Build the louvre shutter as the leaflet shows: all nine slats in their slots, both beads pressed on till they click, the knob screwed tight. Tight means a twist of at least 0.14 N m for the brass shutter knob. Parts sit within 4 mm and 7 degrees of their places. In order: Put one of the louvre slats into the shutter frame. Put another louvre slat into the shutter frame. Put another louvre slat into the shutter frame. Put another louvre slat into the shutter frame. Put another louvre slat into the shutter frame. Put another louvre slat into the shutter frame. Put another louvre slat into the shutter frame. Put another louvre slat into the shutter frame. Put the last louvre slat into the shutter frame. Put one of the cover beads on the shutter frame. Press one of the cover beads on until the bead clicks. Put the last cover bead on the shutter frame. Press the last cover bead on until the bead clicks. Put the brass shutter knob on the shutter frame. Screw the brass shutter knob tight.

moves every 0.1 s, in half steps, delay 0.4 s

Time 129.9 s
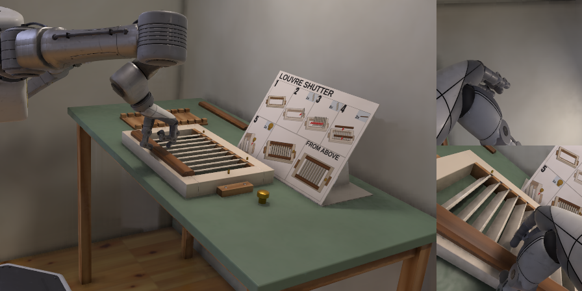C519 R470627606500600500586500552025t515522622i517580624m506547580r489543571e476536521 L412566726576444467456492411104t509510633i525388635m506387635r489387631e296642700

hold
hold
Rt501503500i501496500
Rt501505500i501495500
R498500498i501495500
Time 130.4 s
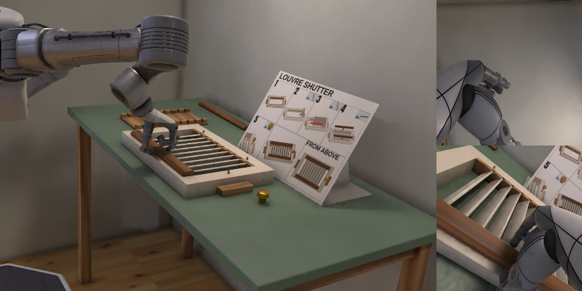C519 R470630606500600500586500552025t515521622i517580624m506547580r489543571e477538522 L412566726576444467456492411104t509510633i525388635m506387635r489387631e296642700

Rt501504500i500499500
Rt500499500i500499499
Rt500504499i501493498m500500499r500500499
Rt501509498i502488496m501500497r500500497
Rt501513497i502485495m501500496
Rt501512497r500500497
Rt500512497i502485495m500500497r500500497
Rt501512497m500500497r500500497
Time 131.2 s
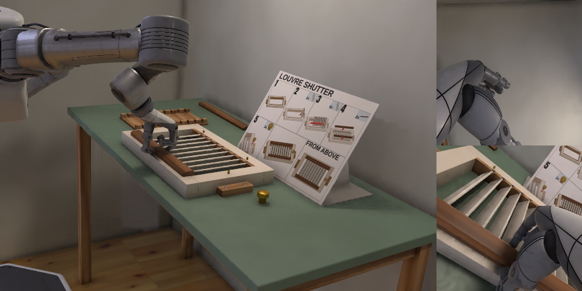C519 R470630606500600500586500552019t516526622i517576624m506547580r489543571e477538522 L412566727576444467456492411104t509510633i525388635m506387635r489387631e296642700

Rt501512497m500500497r500500497
R498498498t500512497m500500497r500501497
R498496498t500512497m500500497r500501497e501494504
R498494498t500512497m500500497r500501497e500492502
R498492498t500512497m500500497e499494504
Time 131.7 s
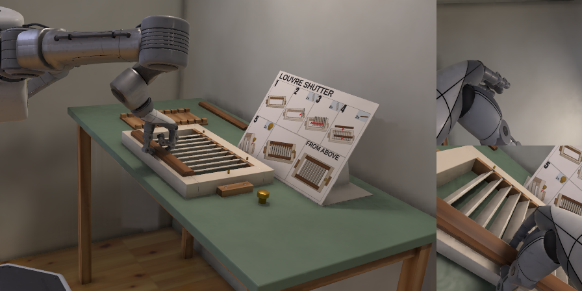C519 R470630606500600500586500552016t516528622i517575623m507547575r489544566e477538522 L412566727576444467456492411104t509510633i525388635m506387635r489387631e296642700

R498492498t500512497m500501498r500501498
R498492498t501512497m500501498
Rt501512497m500501499r500502499
Rt500512497m500501499
Rt500511497
